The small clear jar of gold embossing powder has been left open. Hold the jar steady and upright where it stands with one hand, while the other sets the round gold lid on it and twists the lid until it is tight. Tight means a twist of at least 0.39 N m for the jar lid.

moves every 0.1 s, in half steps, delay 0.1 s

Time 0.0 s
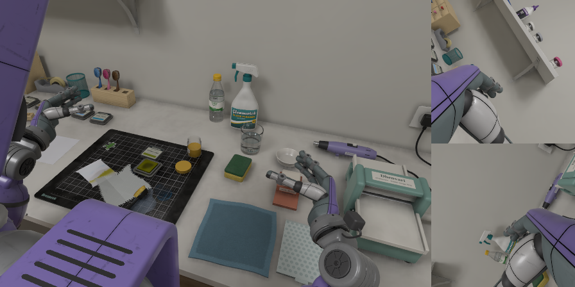C537 R536600364434486574572515568096t515488623i521606624m504606625r487607622e507646267 L411592420578485561561499421096t515512623i521394624m504394625r487393622e363654327

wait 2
Li501500500r500511501
Li502500500m501500500r500542494
Lm502500500r502564467
Li502500500r503552448
Lr503525455
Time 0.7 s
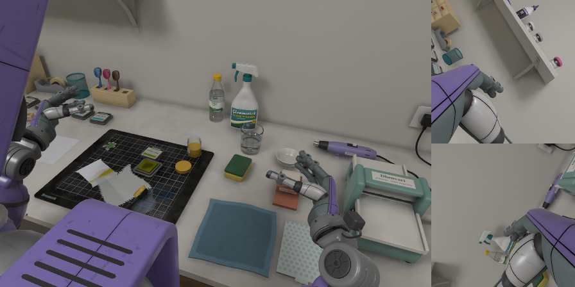C537 R536600364434486574572515568096t515488623i521606624m504606625r487607622e507646267 L411592420578485561561499421096t515512623i523395624m505394625r488436615e363654327

Lr501504475
hold
Lr500499496
hold
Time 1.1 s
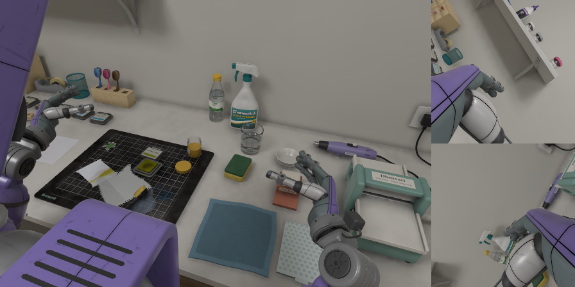C537 R536600364434486574572515568096t515488623i521606624m504606625r487607622e507646267 L411592420578485561561499421096t515512623i524395624m506394625r490460568e363654327

Ri501500500r500489501 Lr500500499
Ri502500500m501500500r500458494
Rm502500500r502436467
Rm502500500r503448447
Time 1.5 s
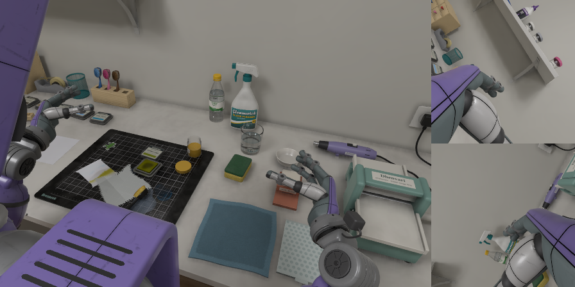C537 R536600364434486574572515568096t515488623i522605624m504606625r487579621e507646267 L411592420578485561561499421096t515512623i524395624m506394625r490460566e363654327

Ri501500500r502476456
Rr501496478
Rr500499493
Ri500498501r500500495 Li500502501
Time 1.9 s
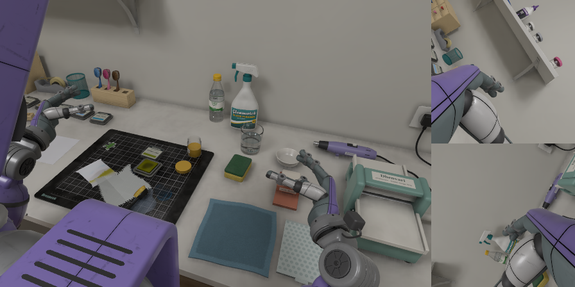C537 R536600364434486574572515568096t515488623i524605624m506606625r490540571e507646267 L411592420578485561561499421096t515512623i524395624m506394625r490460566e363654327

R500502504t500506501i500491501m500494500 L508502502498500504500t500494501i500509501m500506500
R499504511499500497500t500511501i500486501m500488500 L521506503495500506500t500489501i500514501m500512500
R497508521497500497500t500512501i500488500m500488500 L541514508491502514500t500489501i500512500m500512500
R497510531495498496500t500506500i500497499m500489500 L563522511485502522500t500494500i500503499m500511500
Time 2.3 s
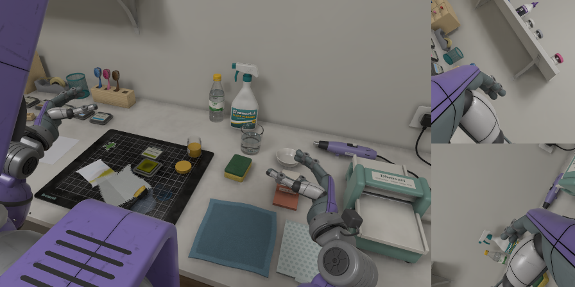C537 R536600366433488574572515568085t515496624i524594626m506598625r490540566e507646268 L414593420579490561561499421085t515504624i524406626m506402625r490460566e364654328

R495514540494498493500t500506500i500498500m500495500 L574526512482502529500t500494500i500502500m500505500
R496516542494500493500t500503500m500499500 L578528512481504531500i500502500m500501500e533484562
R493516543494500493500t500511501i500493501m500497500r500500498 L576530513479504530500t500485501i499509501m500505500r500500498e517474574
R492516542495498491500t500501500i500499500m500499500r500500499 L571530513479502530500t500496500i500502500m500502500r500500499e525472571
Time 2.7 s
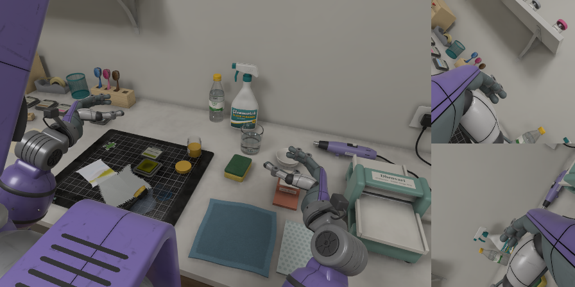C537 R535603373432493573572514568074t515502624i523591625m506591625r490540566e510645272 L428599423580511559560501420074t515498624i524409625m506409625r490460566e372652339

R493518543495498491500t500507500i500498500m500496500 L569530512480504533500t500501500i500499500m500501500r500499500e531470567
R494518541493500492500t500497500i500502500m501500500r500500501 L567532511480504533500r500500501e527466565
R492516541493500492500t500498500 L561534511479504530500e533464557
R492518541493498490500m500501500 L558532509479504530500e531460556
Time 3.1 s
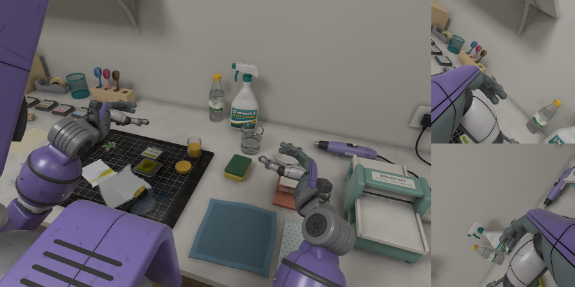C537 R533608384431501573572513568067t515507625i524589626m506589625r490540566e512644277 L445608426574542553557503418070t515495625i524411626m506411625r490460566e378645354

R492520541493498490500 L558534509481504531500e532458554
R492520542493500490500 L554536512481504531500e530452554
R491520540493500490500 L548536511479502530500e535454545
R491522540493498490500 L542536508479502530500e545462532
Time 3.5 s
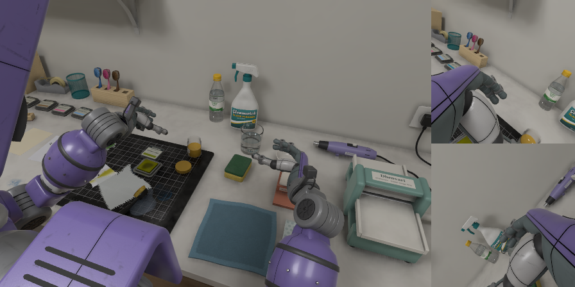C537 R531612393431510571572511568070t515504625i524589626m506589625r490540566e514642283 L457616428562565544555503416070t515496625i524411626m506411625r490460566e385636366

R491524540493498490500 L541536508479504530500e550468521
R491524538492498490500 L539538507481504531500e550468516
R490524537492498490500 L536540508481504531500
R489524534492498490500 L532540508479504530500
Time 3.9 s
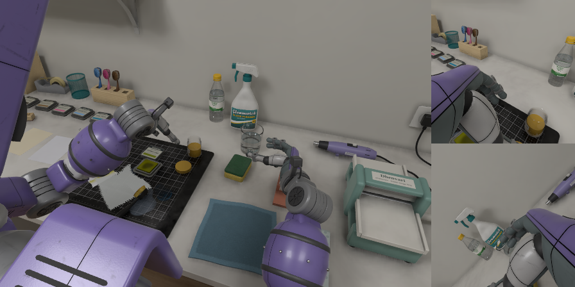C537 R529618402430519569571509569070t515504625i524589626m506589625r490540566e515641290 L465626429545584531552503415070t515496625i524411626m506411625r490460566e395628371

R487526534492500488500 L530540507479504530500
R487528534491500487500 L526542505481502531500
R486530531491498487500 L522544504481502531500e541460508
R485532528491498487500 L518546504481504531500e535450516
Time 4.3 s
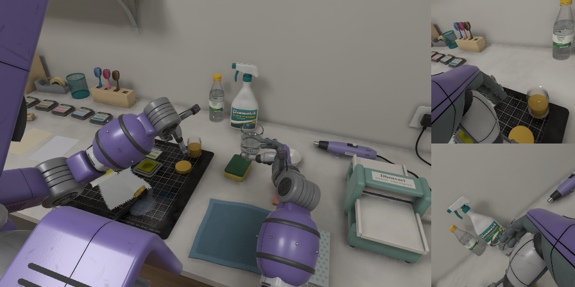C537 R526624409432530567571507570070t515504625i524589626m506589625r490540566e516640295 L471636430524596516550502413070t515496625i524411626m506411625r490460566e406621373

R486528525490498489500 L513542506483502527500e532452512
R486526520490498489500 L509538504484502526500e534456507
R490520513493498490500 L505528503487502518500e528466502
R492514507 L501518503492502512500e517478501
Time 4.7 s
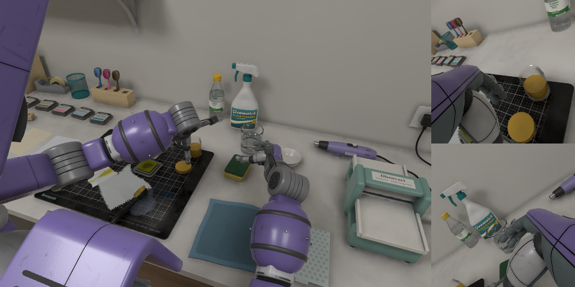C537 R523631414434540563571505571070t515504625i524589626m506589625r490540566e515639299 L472645430504600503548501412070t515496625i524411626m506411625r490460566e414610375

R496506505499500497500 Le508488502
L500504500499500502500
hold
hold
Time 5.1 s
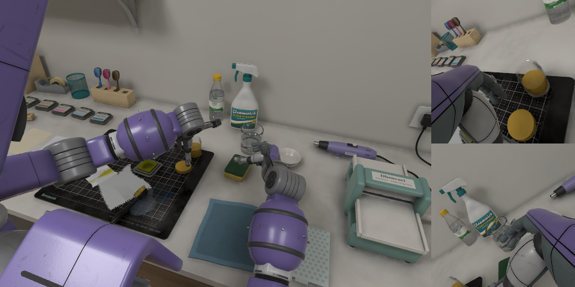C537 R522632415435542563571504571070t515504625i524589626m506589625r490540566e515639300 L472647431500600500547500412070t515496625i524411626m506411625r490460566e417607375

hold
Re518490490
Re546470477
Re562452471
Re564442472
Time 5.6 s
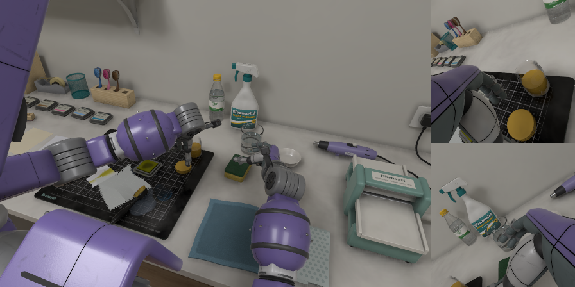C537 R522632415435542563571505571070t515504625i524589626m506589625r490540566e519636298 L472647431500600500547500412070t515496625i524411626m506411625r490460566e417607375

Re558440478
Re551440484
Re544440490
Re540440494
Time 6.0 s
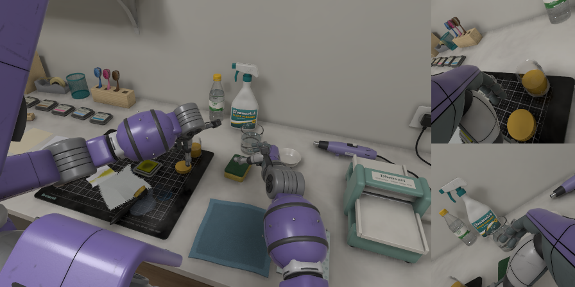C537 R522633415435542563571505571070t515504625i524589626m506589625r490540566e532623293 L472647431500600500547500412070t515496625i524411626m506411625r490460566e417607375

Re531444499
Re528444502
Re522448504
Re518456504
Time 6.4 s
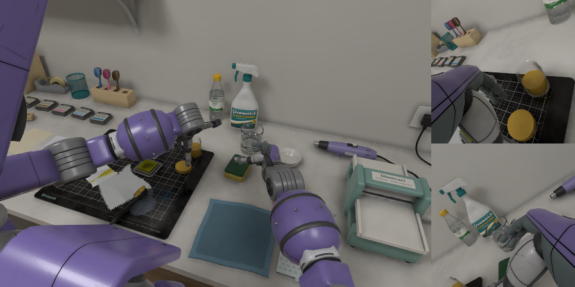C537 R522632415435542563571504571070t515504625i524589626m506589625r490540566e540611292 L473647431500600500547500412070t515496625i524411626m506411625r490460566e417607375

Re515458507
Re512460508
Re510462507
Re508468506
